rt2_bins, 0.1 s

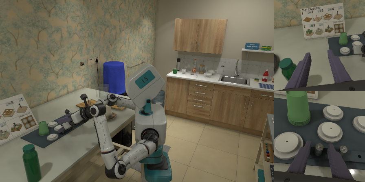R 712 -76 1105, 66 -39 -64, -51 -86 0, 42. L 539 292 1400, 83 -38 -41, -42 -91 0, 42. Base. Camera 141 1255 1920, 0 -94 -34, -100 0 2

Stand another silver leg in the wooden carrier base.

0 127 128 128 128 128 128 252 128 128 128 128 128 128 171 128 128 128
